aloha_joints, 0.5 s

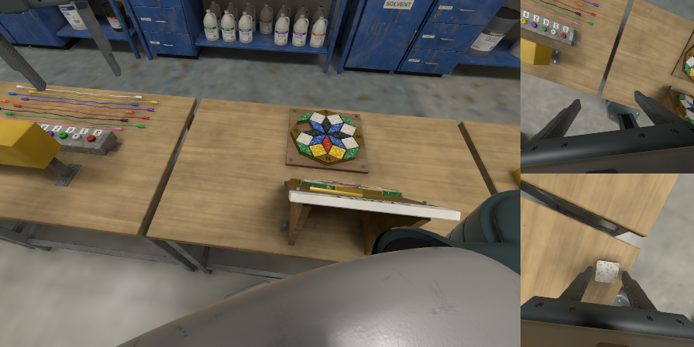R joints 79 123 -133 92 -81 38 64, 3 -765 34, 0 1 -100, -98 22 0, 70. L joints 112 33 -95 91 -71 97 -121, 621 173 469, 0 0 -100, 0 -100 0, 128. Torso joints 863. Base. Head -20 57. Camera 119 -27 735, 51 -19 -84, -34 -94 0
[1.958, 0.574, -1.654, 1.597, -1.242, 1.690, -2.112, 1.00, 1.381, 2.152, -2.325, 1.598, -1.421, 0.659, 1.119, 0.55, 0.863, 0.000, 0.000, 0.000, -0.349, 0.994]

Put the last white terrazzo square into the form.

[1.959, 0.574, -1.654, 1.597, -1.241, 1.691, -2.113, 1.00, 1.400, 2.139, -2.357, 1.585, -1.424, 0.642, 1.123, 0.55, 0.863, 0.000, 0.000, 0.000, -0.348, 0.993]
